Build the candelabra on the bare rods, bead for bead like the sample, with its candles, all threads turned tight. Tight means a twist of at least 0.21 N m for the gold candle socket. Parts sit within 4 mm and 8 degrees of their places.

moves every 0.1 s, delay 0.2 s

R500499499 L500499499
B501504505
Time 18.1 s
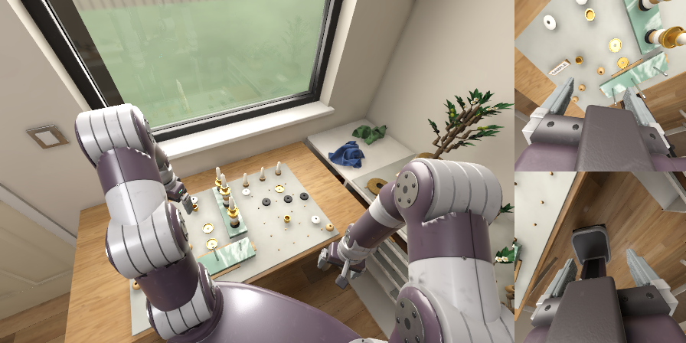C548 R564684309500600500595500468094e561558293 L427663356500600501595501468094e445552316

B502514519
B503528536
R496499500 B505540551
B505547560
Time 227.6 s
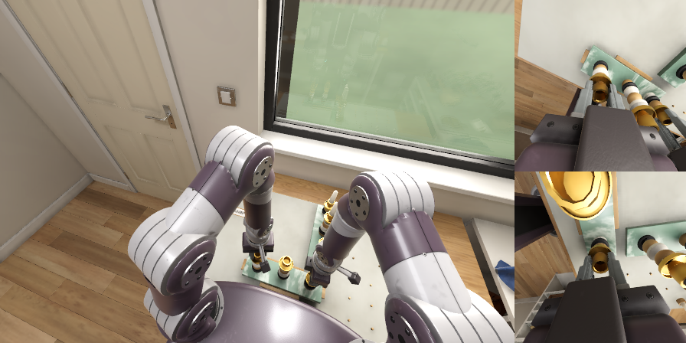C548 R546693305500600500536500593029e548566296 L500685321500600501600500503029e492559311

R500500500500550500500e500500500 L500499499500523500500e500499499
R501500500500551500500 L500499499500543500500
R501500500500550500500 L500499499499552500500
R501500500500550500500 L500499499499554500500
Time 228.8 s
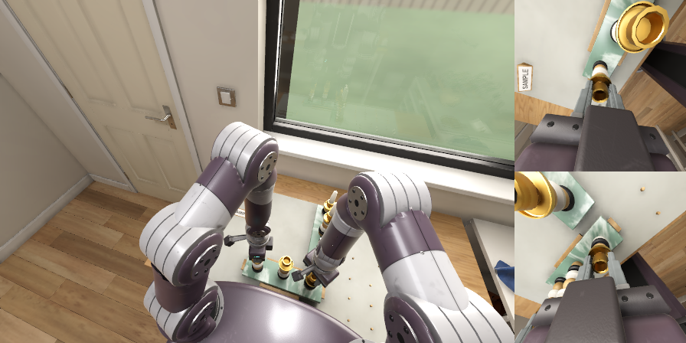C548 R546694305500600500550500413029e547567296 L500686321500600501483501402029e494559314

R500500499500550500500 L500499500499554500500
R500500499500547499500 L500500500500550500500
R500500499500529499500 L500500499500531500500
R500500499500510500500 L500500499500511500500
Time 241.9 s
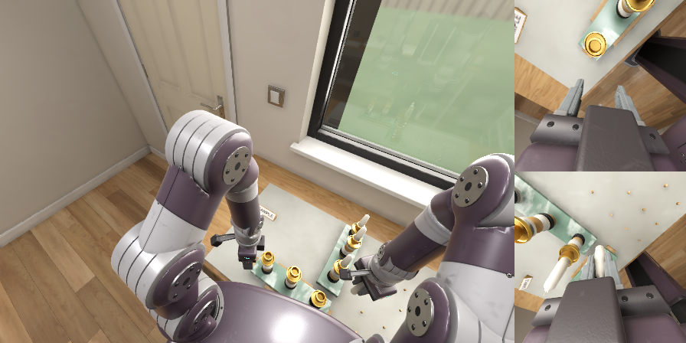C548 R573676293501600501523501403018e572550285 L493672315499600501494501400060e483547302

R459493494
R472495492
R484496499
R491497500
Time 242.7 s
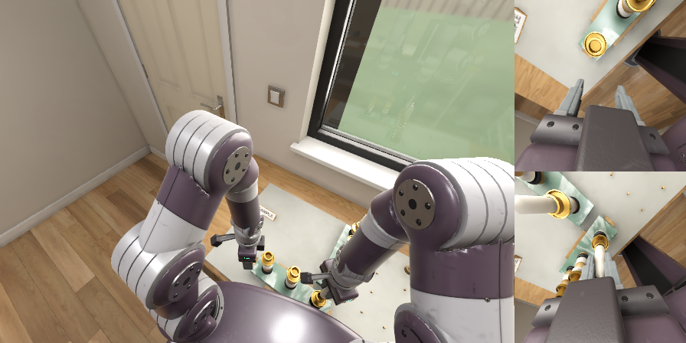C548 R550673291500600500525500403018e550547282 L493672315499600501494500400060e484547302

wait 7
R500500499
hold
hold
hold
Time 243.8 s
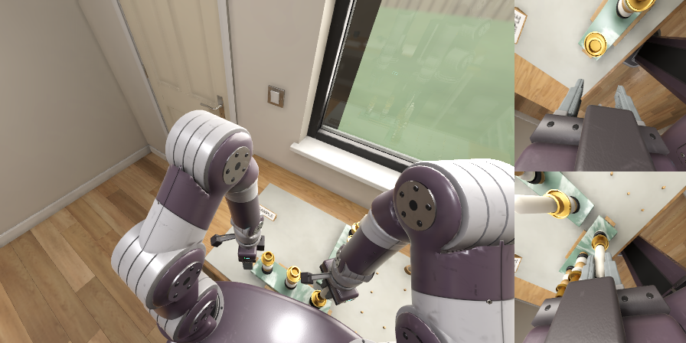C548 R550673291500600500525500403018e551547281 L493672315499600501494501400060e484547302

R499500498
R497501498
R497502499
R498504499
R499507499
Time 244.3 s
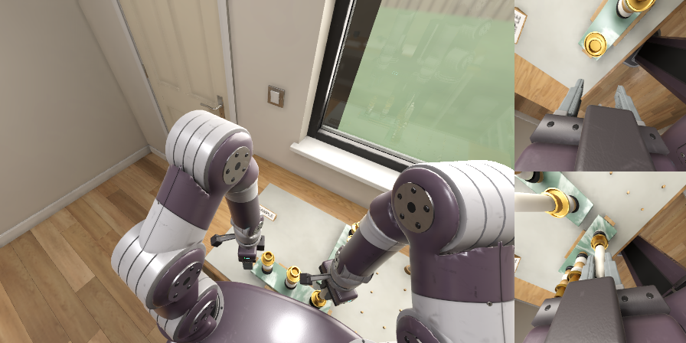C548 R549674290500600500524500403018e550547281 L493672315499600501494501400060e484547302

R500509499
R500513500
R500516499
R500511499
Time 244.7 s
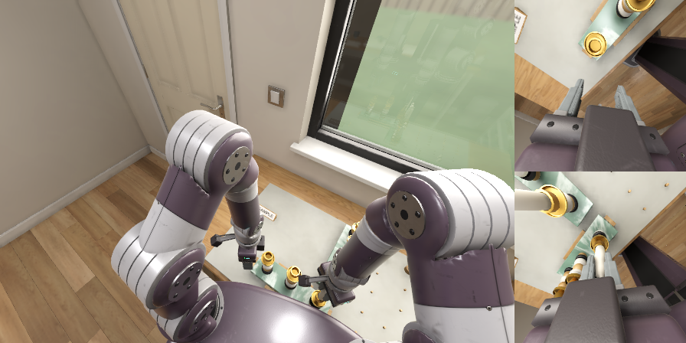C548 R549678290500600500525500403018e550550281 L493672315499600501494500400060e484547302

R500503499
hold
hold
R500500498500500500523
hold
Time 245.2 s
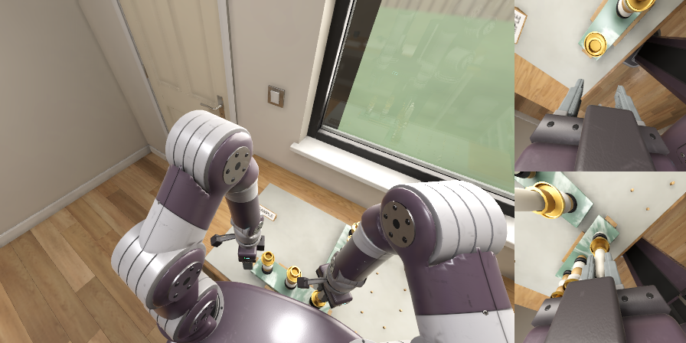C548 R549682290500600500525500403018e550555281 L493672315499600501494501400060e484547302

hold
R500499500
R500491500
R500478500
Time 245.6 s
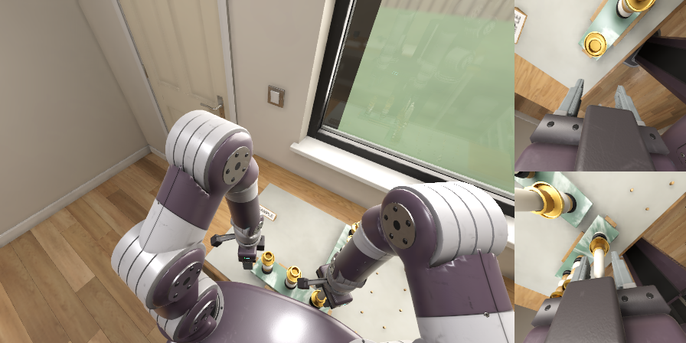C548 R549682290500600500525500403041e550555281 L493672315499600501494501400060e484547302

R502474500
R505479501500499500500
R508484502
R510486502500499500500
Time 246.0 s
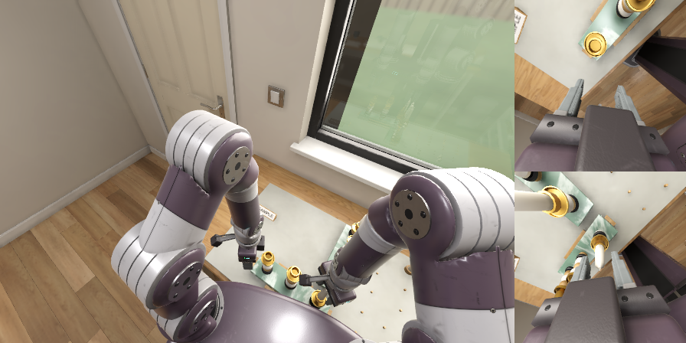C548 R550674290500600500525501403041e550548280 L493672315499600501494501400060e484547302

R512486502499498499500
R524493506499497499500e513498488 Le500500501
R540501511500495499500
R550507515500494500500
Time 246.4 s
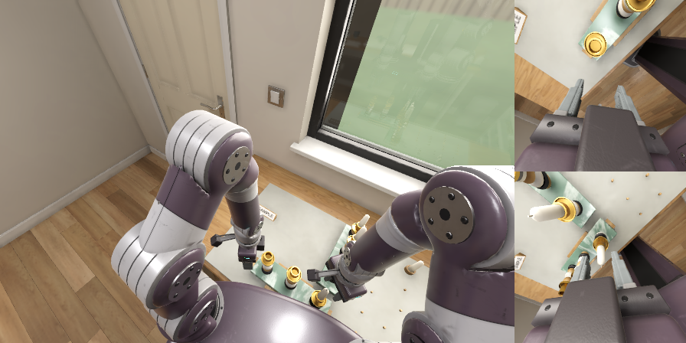C548 R554668292500600500527500404041e554542275 L493672315499600501494501400060e484547302

R552510515500494500500
R552512515500494499500
R552513514500494498500
R552514514501494498500
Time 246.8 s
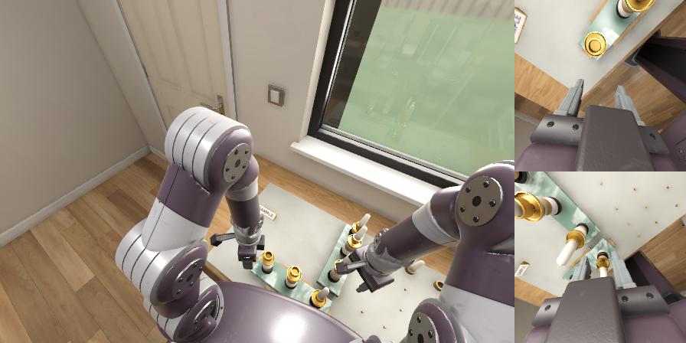C548 R574669297499600500535500406041e566545278 L493671315500600501494501400060e484546302

R551514514501494499500
R551514514500495499500
R551514514500495499500
R551515515500494499500
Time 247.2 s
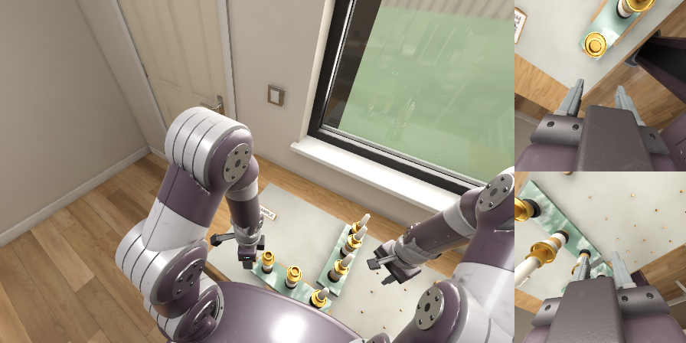C548 R596675304499600500543501410041e582553283 L493671315500600501494501400060e484546302

R551515515501494498500
R551515514501494498500
R551515515500494499500
R551515515500494499500
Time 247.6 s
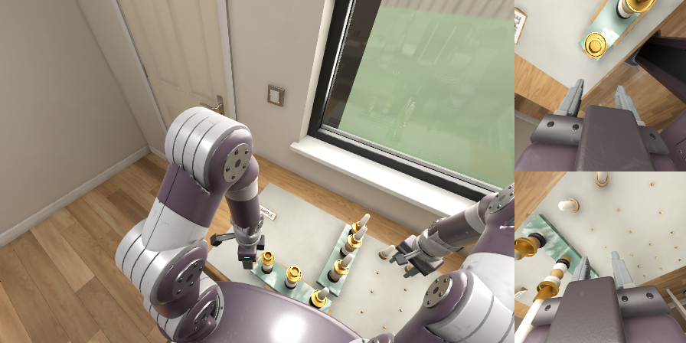C548 R619682310499600500550500414041e595563286 L493671315499600501494501400060e483546302

R550515515501494499500
R543513513501495499500
R533510509501495498500
R519506506
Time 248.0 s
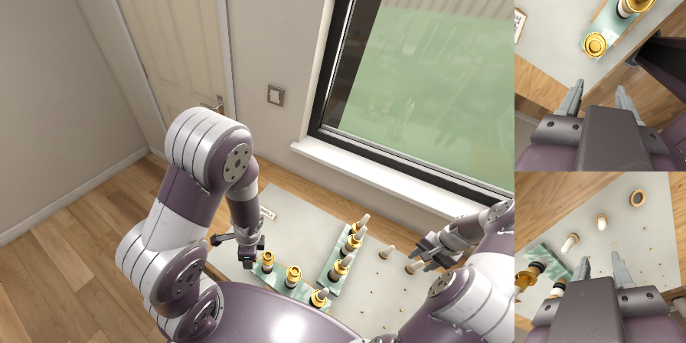C548 R641689316499600499558500418041e607577288 L493671315499600501494501400060e483546302

hold
hold
hold
hold
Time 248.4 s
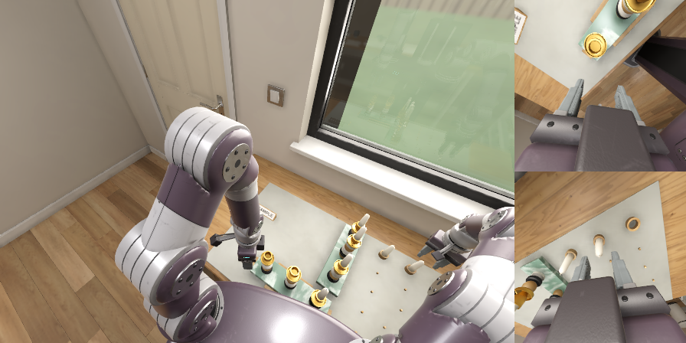C548 R650692319500600500561500421041e611585289 L493671315499600501494501400060e483546302

hold
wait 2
R498498500
hold
hold
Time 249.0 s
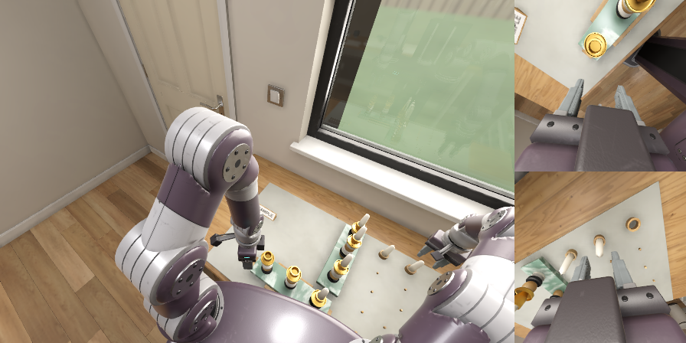C548 R650692319500600500561500421041e611585289 L493671315499600501494501400060e483546302

R498512499 Le506498508
R497525499
R497531500500499500500
R498530500
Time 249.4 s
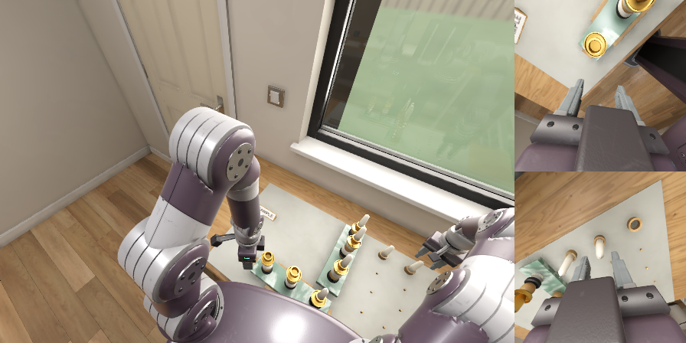C548 R650697319500600500561500421041e612588290 L493672315499600501494500400060e484547303

R499522500
R499514499
R499506499
hold
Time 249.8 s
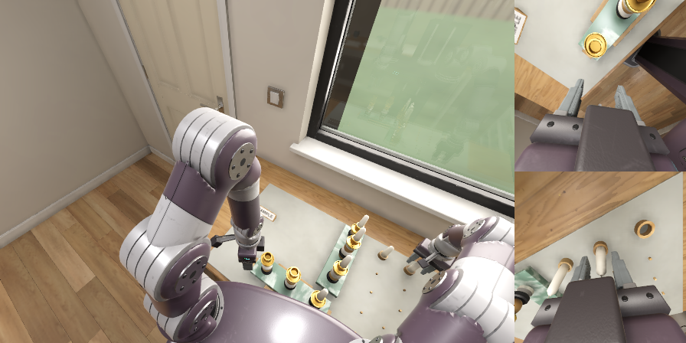C548 R650709319500600500562500422041e614598291 L493673315499600501494501400060e484547304

hold
R499499500500500500460
hold
R499498499
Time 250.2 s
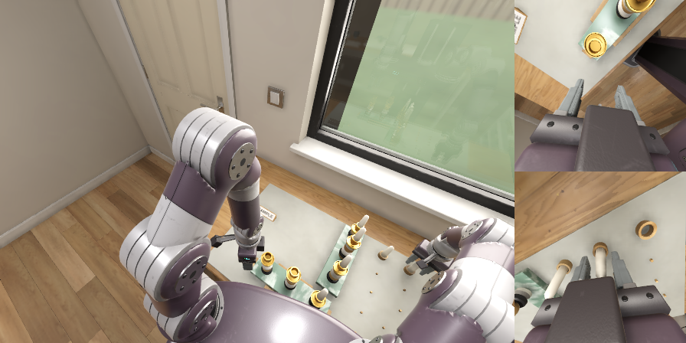C548 R650710319500600500562500422037e614599291 L493673315499600501494501400060e485547304

hold
R499496499
R499485500
R496473499500499500500
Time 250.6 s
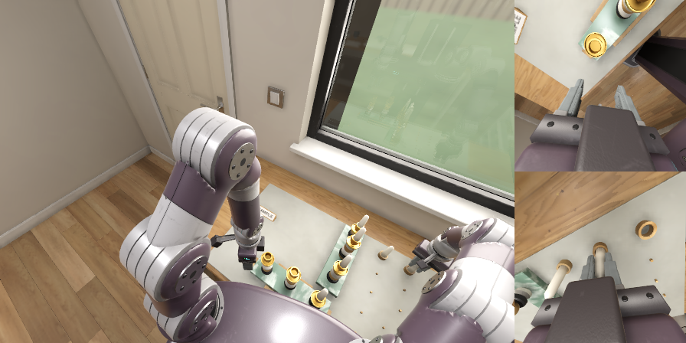C548 R650710319500600500562500422019e614599291 L493673315499600501494501400060e485547304

R484465493500493500500
R471462487500487500500
R462463484500484501500
R458467484499484501500
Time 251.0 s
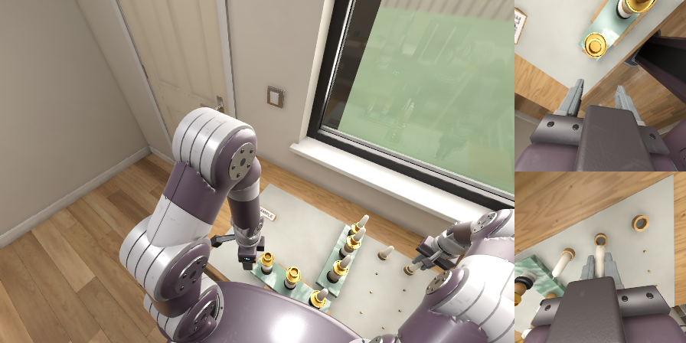C548 R645699317501600501567500426019e611589290 L493673315499600500494500400060e484547304

R455470485499485501500
R454472485499485501500
R453473486499485501500
R452474487499485501500
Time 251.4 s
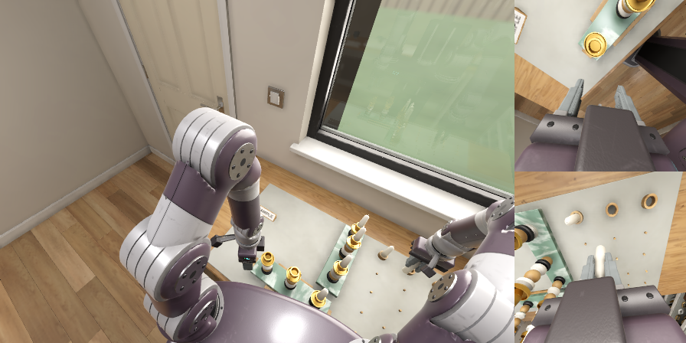C548 R628685311501600501583500444019e601570286 L493673315499600500494500400060e485547304

R451476488500486501500
R450478489500486501500
R449479491499485501500
R448481491499485501500
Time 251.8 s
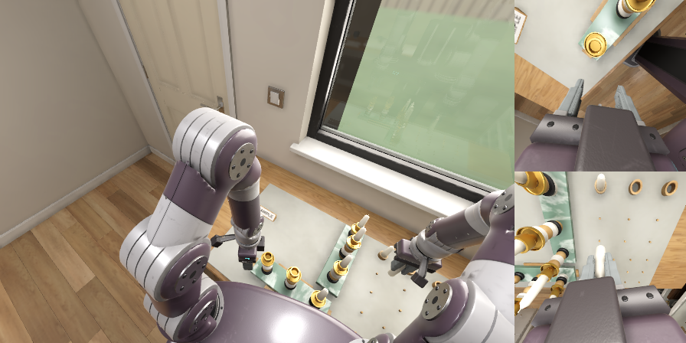C548 R607674306501600501593499463019e588556282 L493673315499600500494500400060e485547304

R447483492500486501500
R448485494500486501500
R447486495499485502500
R446487496499485502500
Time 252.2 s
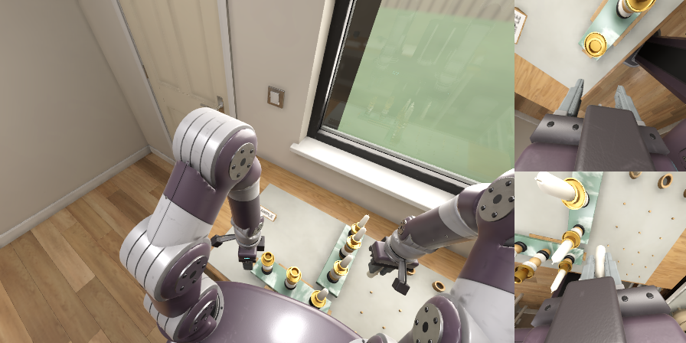C548 R585666303501600500599499484019e572546277 L493673315499600500494500400060e485547304

R447489499500485501500
R446491501500485501500
R445494502500485502500
R445496503500485502500
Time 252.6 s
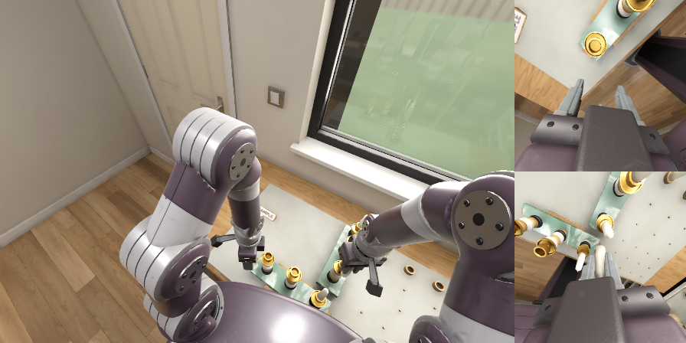C548 R562661302502600500600498506019e558542272 L493673315499600501494500400060e485547304

R446498505500485502500
R449500507500485501500
R460501506500490501500
R472502504500495502500
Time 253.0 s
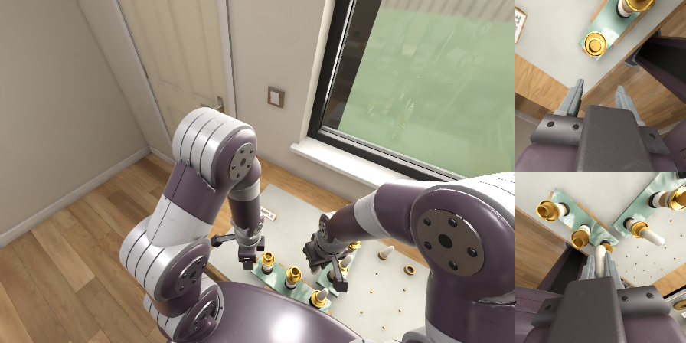C548 R539660304501600500596499528019e548541271 L493673315499600501494501400060e485547304

R483502502
R492501501500499501500
R497500501500499500500
R499499500
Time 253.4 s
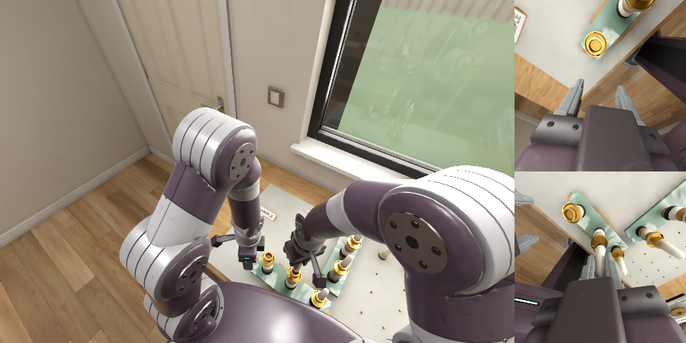C548 R528660306500600500594500535019e542543273 L493673315499600501494501400060e485547304

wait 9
R501500499
hold
hold
hold
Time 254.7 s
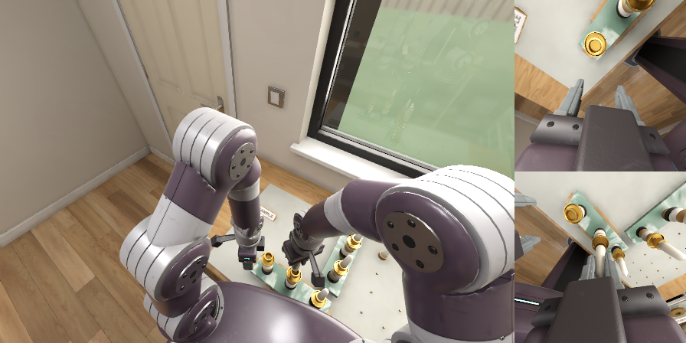C548 R528660306500600500593500536019e541543273 L493673315499600501494501400060e485547304

R501500497
R501500495
R500502496
R500504497
R500507499
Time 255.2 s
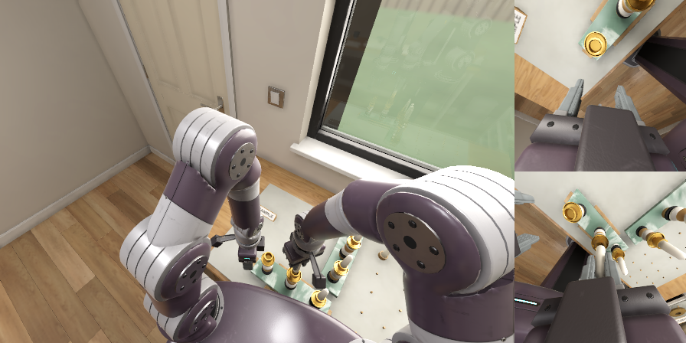C548 R528661305500600500593500536019e541543273 L493673315499600501494500400060e485547304

R500509499
R500514500
R500517499
R500511499
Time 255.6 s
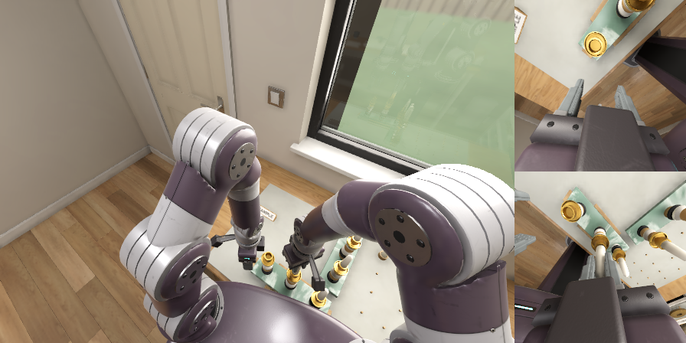C548 R528664305500600500593500536019e540544275 L493673315499600501494501400060e485547304

hold
hold
hold
R500499499500500500523
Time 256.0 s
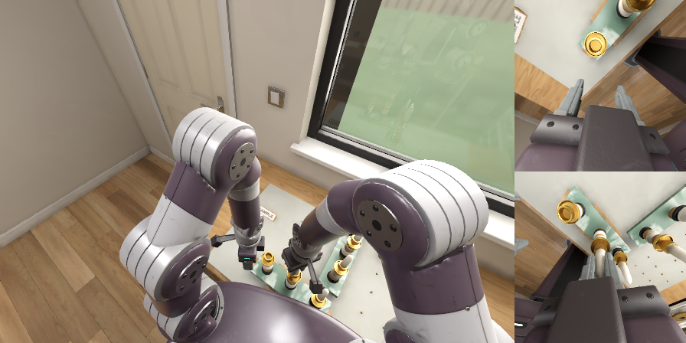C548 R528669305500600500593500536019e538547279 L493673315499600501494500400060e485547304

hold
hold
hold
R501492499
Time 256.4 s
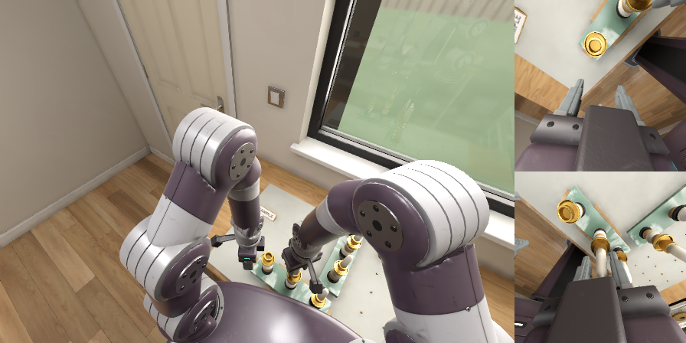C548 R528669305500600500593500536042e538547279 L493673315499600501494501400060e485547304

R501479499
R504467500
R512460501
R525465505
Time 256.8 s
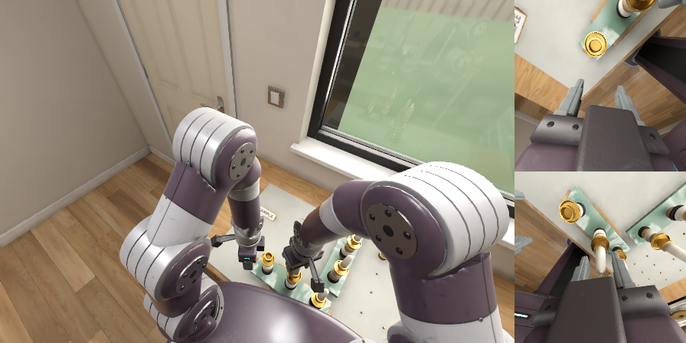C548 R528664305500600500593500536042e540544276 L493673315499600500494500400060e485547304

R540479508
R549492511
R553500512
R553506513
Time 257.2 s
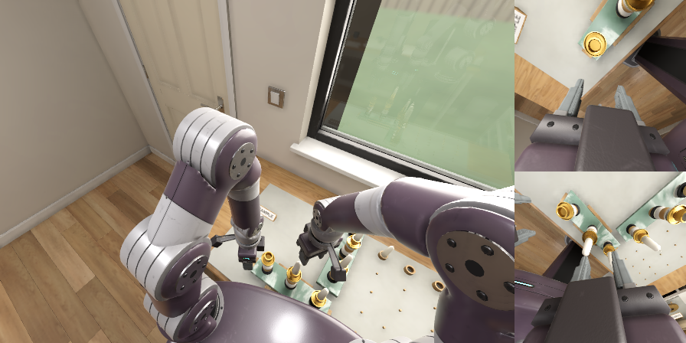C547 R539651308499600501593500536042e549538265 L493673316500600501494501400060e485547304

R552510513500500499500
R551513513
R550516514
R549518514
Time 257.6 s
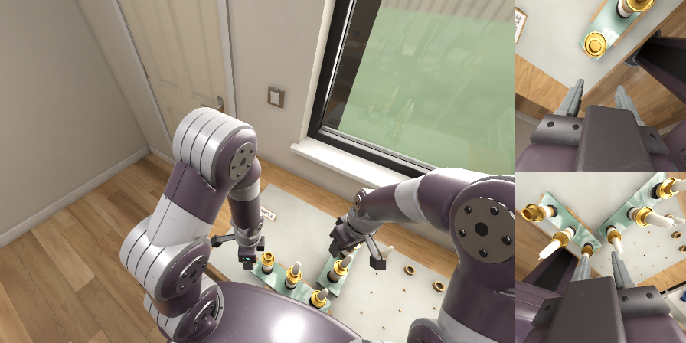C548 R562653313499600500593501536042e557540270 L493673315500600501494501400060e485547304

R549520514
R549523514
R547525514
R546526513
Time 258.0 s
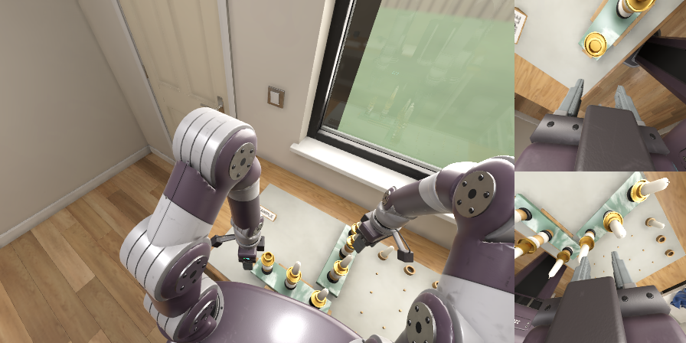C548 R583660319499600500593501536042e568547281 L493673315500600501494501400060e485547304

R545527513
R544529514
R543530514
R542532513
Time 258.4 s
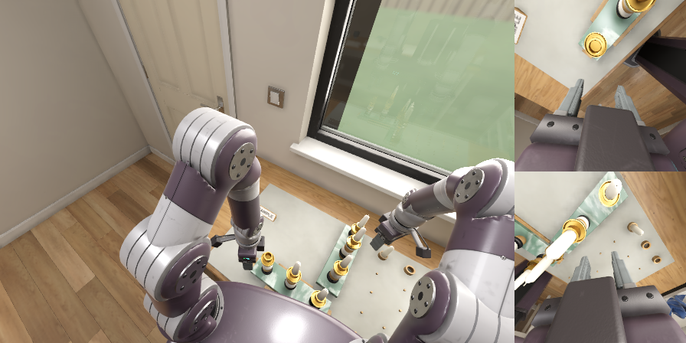C548 R603672325499600500593501536042e582558290 L493673315499600501494501400060e485547304

R540534513
R535531511
R527526507
R516517503
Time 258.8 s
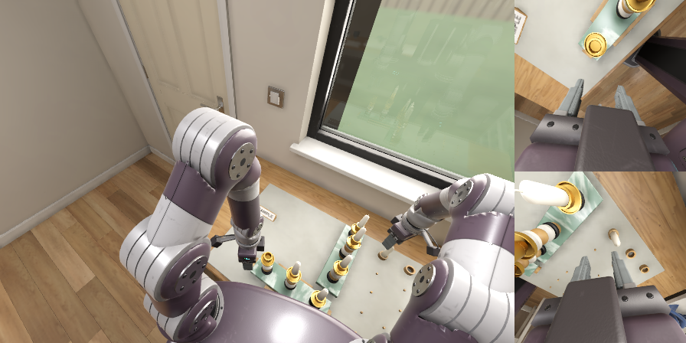C548 R621686332499600499593501536042e595574297 L493673315499600501494501400060e485547304

hold
R501500500
hold
hold
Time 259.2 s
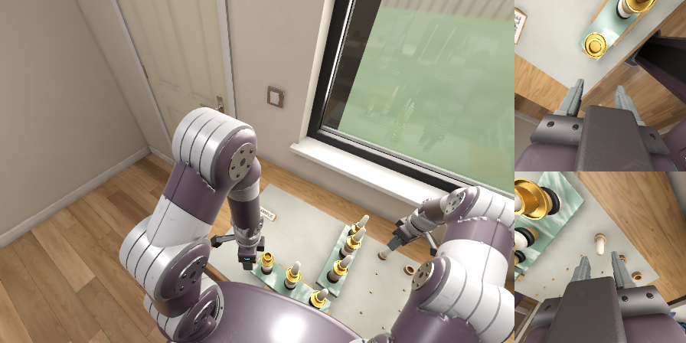C548 R629694333499600500593501536042e600584299 L493673315499600501494501400060e484547303

hold
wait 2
R498499500
hold
hold
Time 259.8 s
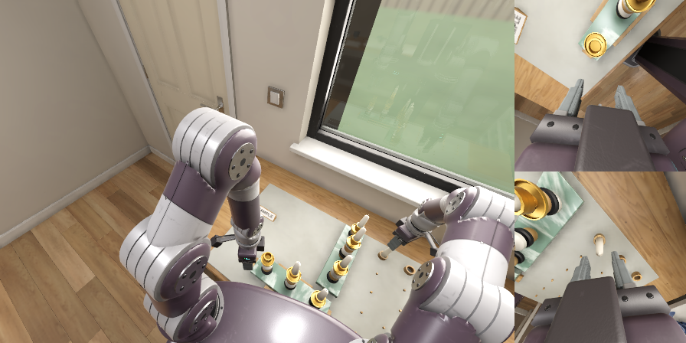C548 R630694334500600500593500536042e600584299 L493673315499600501494500400060e485547304

hold
R498511499 Le505499506
R498524499
R499530500
R499530499
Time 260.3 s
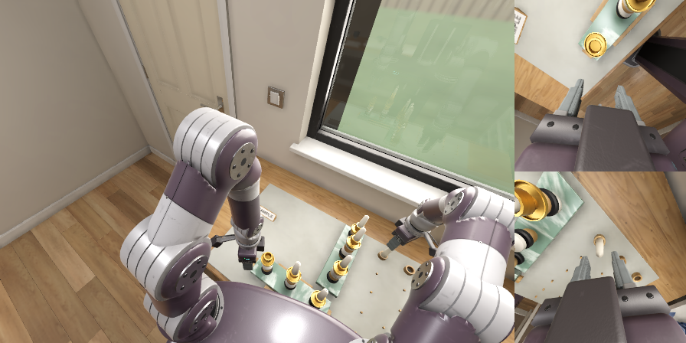C548 R629696334500600500593500536042e600586300 L493673315499600501494501400060e486548305

R498522499
R498514499
R499506499
R499501499
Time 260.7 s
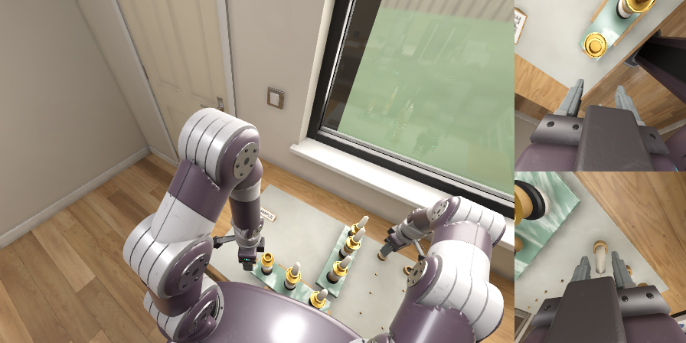C548 R629710334500600500593500536042e602596302 L493674315499600501494500400060e486548305

hold
R499499499500500500460
hold
hold
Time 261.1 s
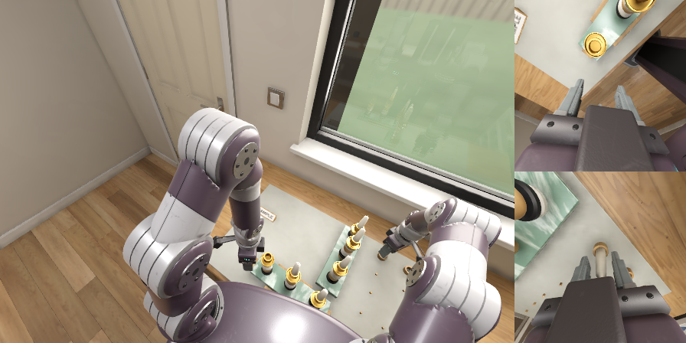C548 R629712334500600500593500536042e602598302 L493674315499600501494501400060e486548305

hold
R499496500 L498498500
R499484500 L493491500500496500500e491494495
R498470499 L487483501500492500500e481488486
